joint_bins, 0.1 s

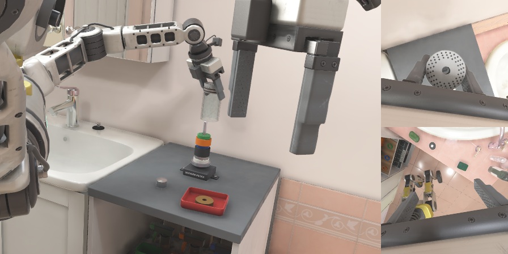R joints 5 134 23 96 -41 107 -159, 310 -347 364, 0 0 -100, 0 -100 0, 110. L joints 119 49 -107 69 89 -76 -146, 609 390 242, 49 13 -86, 26 -97 0, 58. Torso joints 370. Base. Camera 96 -659 453, 38 89 -27, 93 -36 11

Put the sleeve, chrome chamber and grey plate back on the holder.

128 128 128 127 128 128 128 255 133 128 129 140 128 123 138 123 127 128 128 128
